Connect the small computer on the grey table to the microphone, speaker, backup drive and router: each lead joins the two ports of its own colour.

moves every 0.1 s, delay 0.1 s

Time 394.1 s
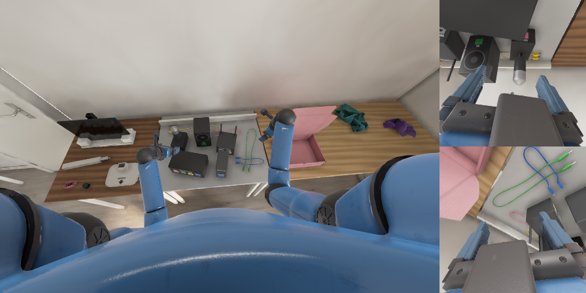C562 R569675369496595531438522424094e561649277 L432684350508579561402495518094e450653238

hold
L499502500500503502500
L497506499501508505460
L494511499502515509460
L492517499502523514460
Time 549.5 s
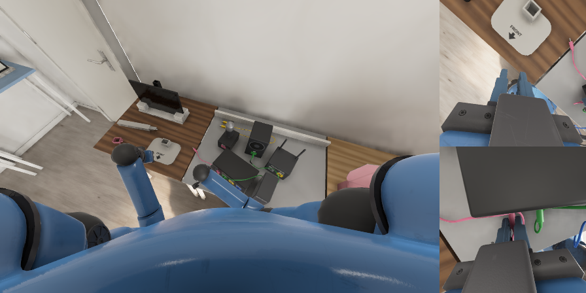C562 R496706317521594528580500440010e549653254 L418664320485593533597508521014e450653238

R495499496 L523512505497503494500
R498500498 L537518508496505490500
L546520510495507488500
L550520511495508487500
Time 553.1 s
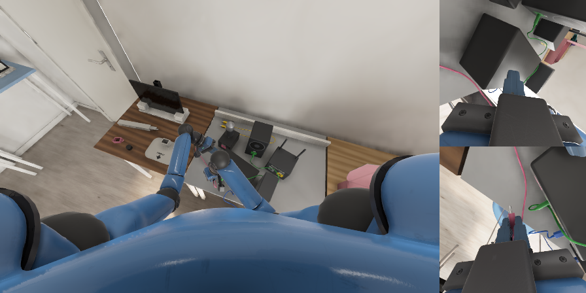C562 R494686305482598497586518547010e556653251 L505683336573564476565424495000e453648271

hold
hold
hold
hold
R500500501501505499500
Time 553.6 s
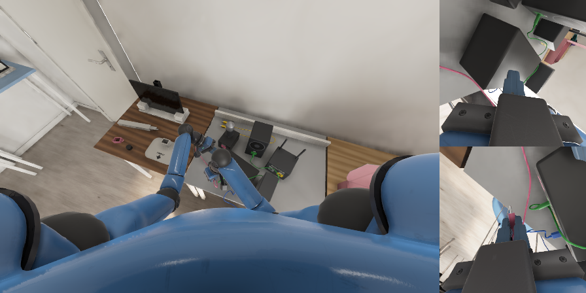C562 R494686305482598495585518550010e556653251 L505683336573564476565424495000e453648271

R500501500502510497500
R500503500503516494500
R500504500504523492500
R500504500505527491500
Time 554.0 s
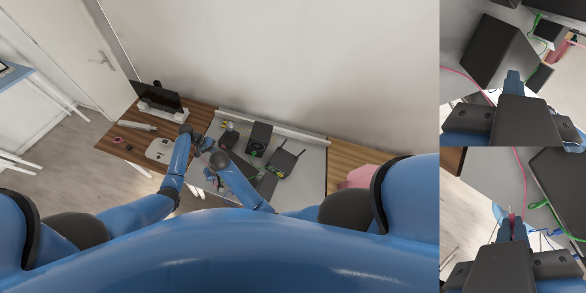C562 R494686305486599501592512537010e556653251 L505683336573564476565424495000e453648271

R500503499506528491500
R500503499507528493500
R501504500509528494500
R501504501510528494500
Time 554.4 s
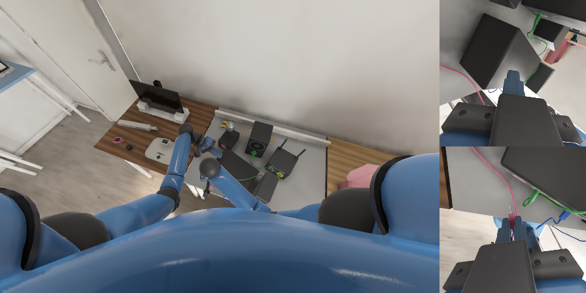C562 R494688305502599513600499496010e554653252 L505683336573564476565424495000e453648271

R500505501510527495500
R499510504510524497500
R499516507509521499500 L500500500
R498523510506515500500
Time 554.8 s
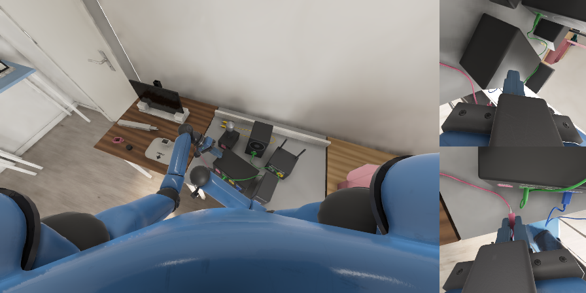C562 R494691306517596524590495456010e552653253 L505683336573564476565424495000e453648271

R498526513503509501500
R499524514502506502500
R500520513501504502500
R501514510
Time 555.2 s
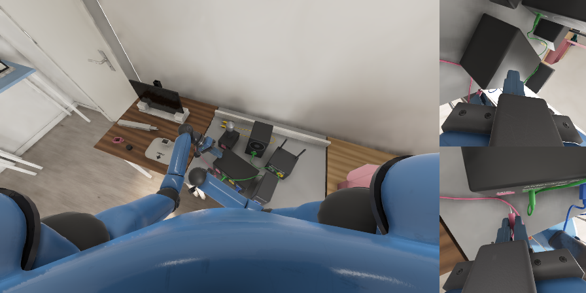C562 R494702311521594527580499441010e550653254 L505683336573564476565424495000e453648271

R502507506
R501502502500500500500
hold
hold
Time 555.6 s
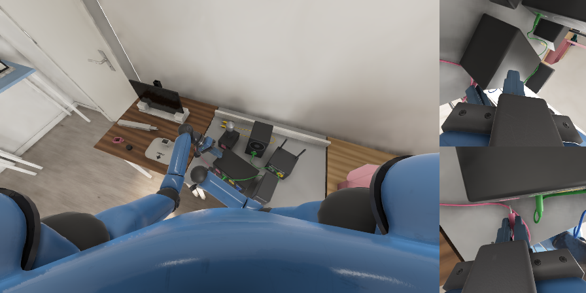C562 R494706314520594527580500439010e549653255 L505683336573564476565424495000e453648271

R501500501500501500500 L501502499
R502500502500502500500 L503504499
R503500504501502499500 L505508498
R504500505501502499500 L506511498
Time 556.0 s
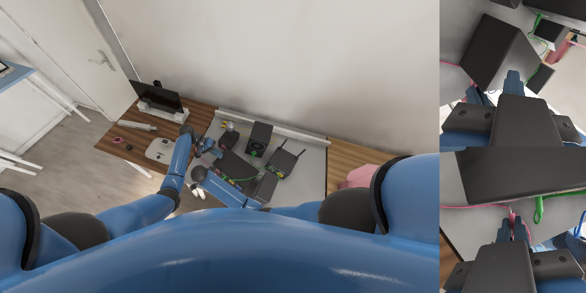C562 R495706315521594526578500438010e549653255 L506685336573564476565424495000e454648271

R504500505500502500500 L506512498
R504499505 L505512498
L503510498
R502500503 L503512498
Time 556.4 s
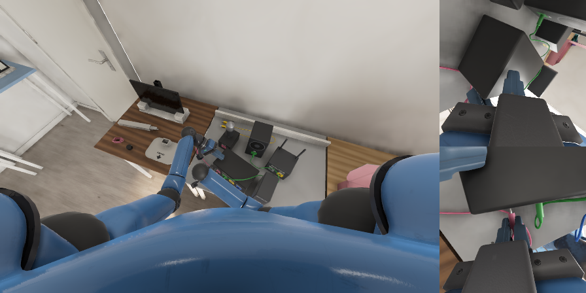C561 R497706318522594526577500436010e549653256 L508688337573564476564424494000e455648272

L503513498
hold
hold
R503500504
R505500506
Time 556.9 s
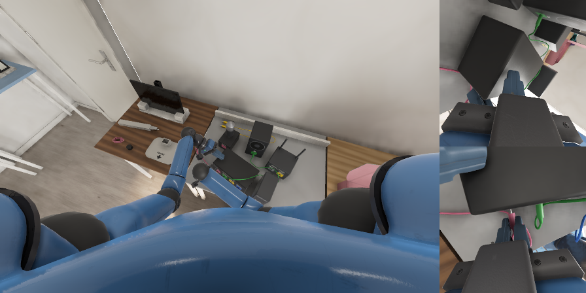C561 R497706318522594526577500436010e549653257 L508688337574563477563423493000e454648272

R507500509
R509500511 L502513497
R509500511
R508500510 L501513496498500503500
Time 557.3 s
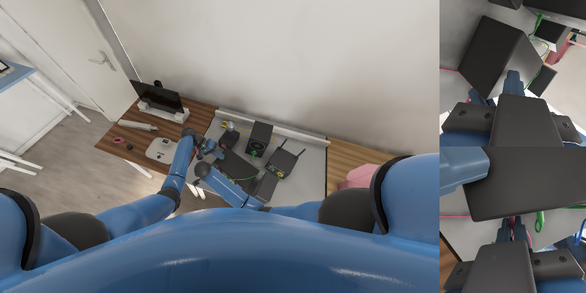C561 R499706320521595525577500436010e550653257 L508688337574563477563423493000e455648272

R507500509
hold
R505500506 L502513496
R503500504 L502513497
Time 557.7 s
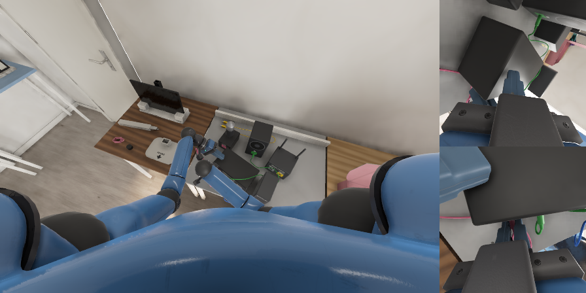C561 R499706321520595525577500437010e550653257 L509688337574563478563423492000e455648272

R503500503 L503513498
hold
hold
R501500502
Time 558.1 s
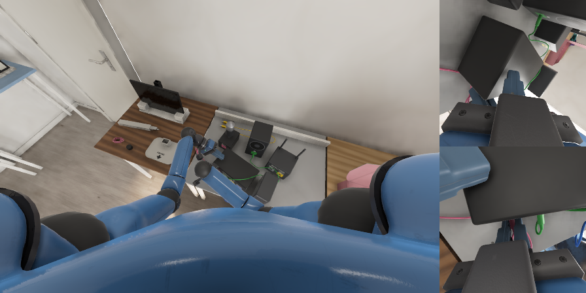C561 R498706320521594526577500437010e550653257 L508688337574563477563423493000e455648272

R500500500501500499513
hold
R500499500
hold
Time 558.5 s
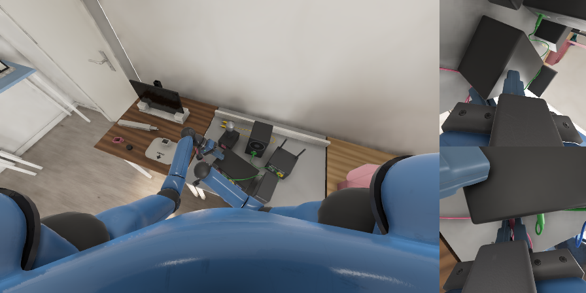C561 R498706320522594527577500437010e549653256 L508688337574563477564423493000e454648271

hold
hold
R500500502
R500497500 L503511498
R499492499 L503509498
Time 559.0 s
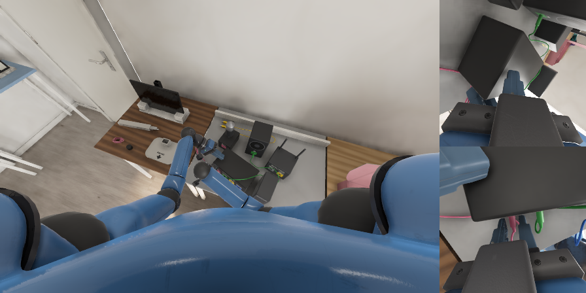C561 R498705320522594527577500437023e549653257 L508688337574563477564423493000e454648272

R497487498 L502504499
R496485497 L499498500
R496488498499499500500 L492488501500500502500
R495490498499497501506 L484478502504500502500
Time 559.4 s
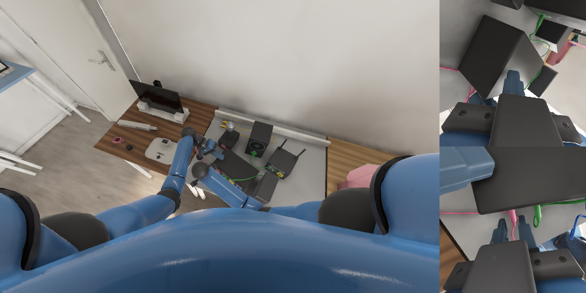C562 R496700317522594527577500437023e548653256 L508687336573564476565424494000e454648270

R490485498499492502500 L474471502510499502500
R484479498498486503500 L466466502515498503500
R479474500497482504500 L461464502520497504500
R477470501498479504500 L460464503522497504500
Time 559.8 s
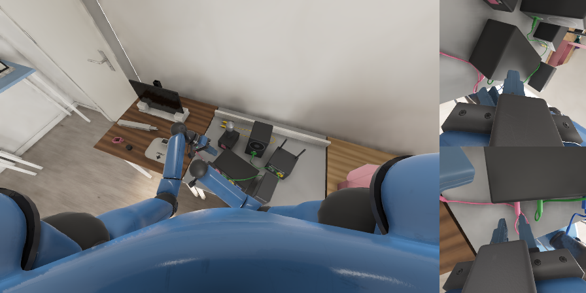C562 R492693317515595527585501447027e547653256 L497675337571569487568428485000e451650266

R474464502500477504500 L460464506522497504500
R472460502503475504500 L460465508522497504500
R470458502505473503500 L460467509520496505500
R469458503506473503500 L462471510516495505500
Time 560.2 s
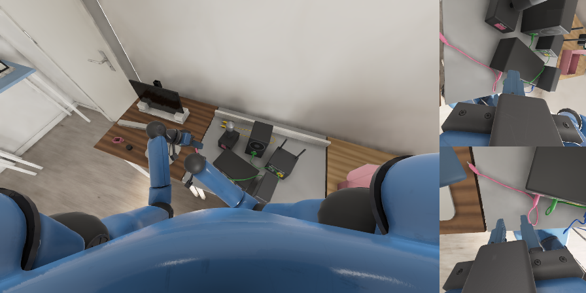C562 R480678317500595530598507479029e542652259 L479659339566574515574441466000e448651259

R474468502505478502500 L469478509512495504500
R482481501504485501500 L479486507508496503500
R491491501502493500500 L490494504503497502500
hold
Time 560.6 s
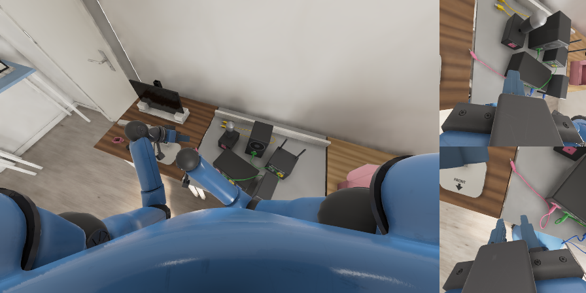C562 R469663318486593535599510514029e536650262 L465649342559573534580453461000e446651258

L500500500500500500500
hold
L500500500
hold
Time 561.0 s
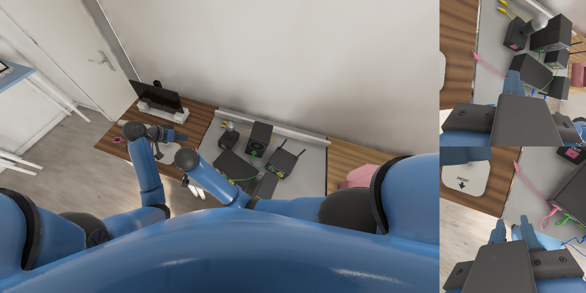C562 R468663318485593535598510515029e535650262 L464649343559573535580454462000e445651258

R500501500
R500501500
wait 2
B500501497
B499506488
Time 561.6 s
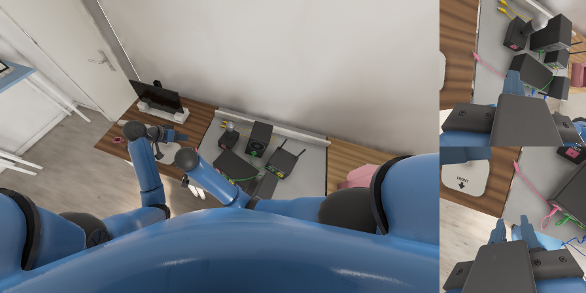C562 R468663318486593535598510515029e535650262 L464649343559573535580454462000e445651258

B499512476
B499518463
B499524453
B499529444
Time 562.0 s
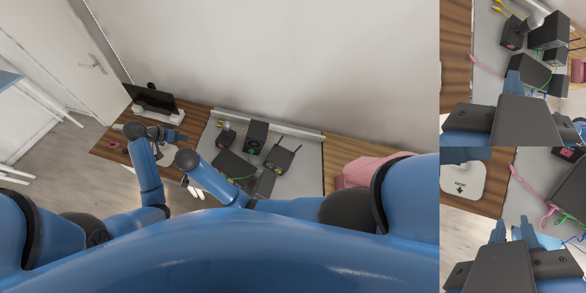C562 R468663318485593535598510515029e534650261 L464649343558573535580454462000e444651259

B499532436
B499534430
B499535427
B499536427
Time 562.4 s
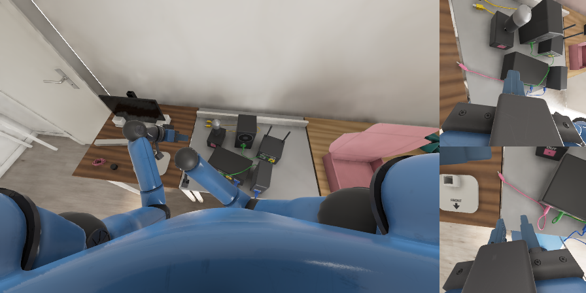C561 R468663318486593535598510515029e536650263 L464649343559573535580454462000e445651259

B499535428
B499533431
B499531437
B499527445
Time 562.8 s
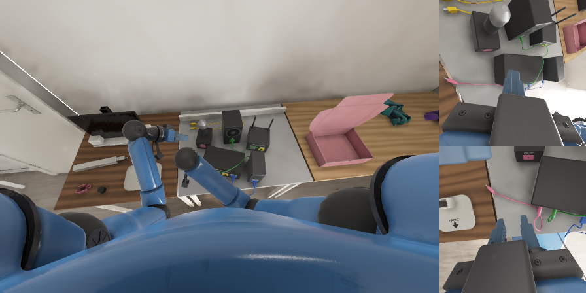C561 R468663318486593535598510515029e536650263 L464649343559573535580454462000e445651259

B499522455
B499517465
B499511477
B500505490
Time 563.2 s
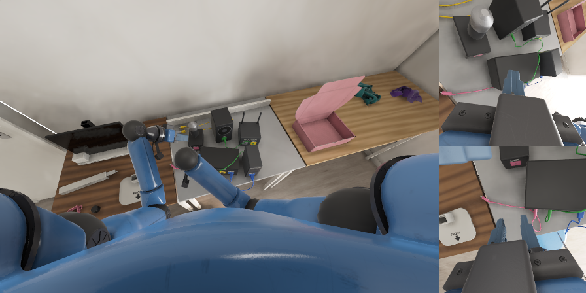C562 R469663318486593535598510515029e536650262 L464649343559573535580454462000e446651258

hold
hold
hold
hold
